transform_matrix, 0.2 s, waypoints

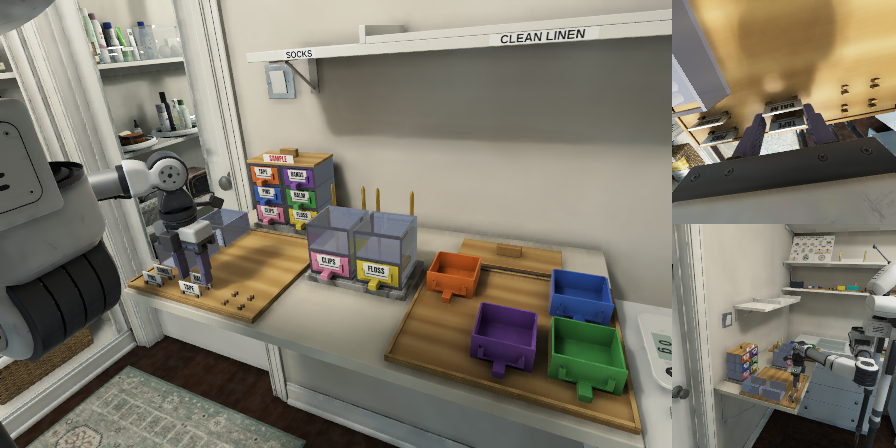R 564 190 44, 1 0 -100, 0 -100 0, 53. Base. Camera 89 -408 456, 80 43 -42, 45 -89 -8
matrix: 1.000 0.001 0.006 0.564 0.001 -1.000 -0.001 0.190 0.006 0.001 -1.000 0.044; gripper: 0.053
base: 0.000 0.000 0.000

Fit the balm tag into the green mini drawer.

matrix: 1.000 0.004 0.012 0.564 0.004 -1.000 -0.001 0.100 0.012 0.001 -1.000 0.074; gripper: 0.048
